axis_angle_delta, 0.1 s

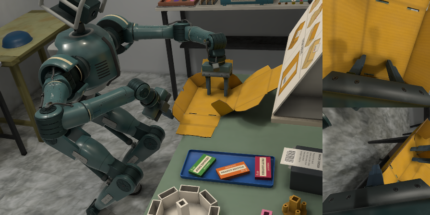R 431 -143 764, 25 51 -82, 28 78 56, 0. L 559 60 753, 0 -17 -99, -100 2 0, 58. Base. Camera 907 -1183 1529, -37 76 -53, 92 36 -14

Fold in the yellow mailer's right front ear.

right position: 2.5 0.1 0.8; rotation: 0.36 0.84 0.41 0.2
left position: 0.0 0.0 -1.1; rotation: 0.80 -0.01 0.59 0.1
base: 0.0 0.0 0.0
